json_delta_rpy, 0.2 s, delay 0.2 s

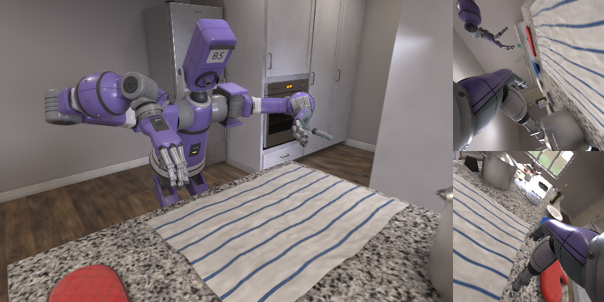R 478 -329 199, 0 0 -100, 100 0 0, 96, tips 15 -12 123, 21 106 124, 4 106 125, -13 107 122. L 564 147 202, 94 -11 -31, 11 99 -2, 96, tips 15 12 123, 21 -106 124, 4 -106 125, -13 -107 122. Camera 1047 -598 476, -74 57 -34, 62 79 -2

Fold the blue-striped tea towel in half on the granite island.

{"left": {"position": {"x": -43.0, "y": 31.4, "z": -28.3}, "rotation": {"roll": -1.0, "pitch": 15.2, "yaw": 5.1}}}
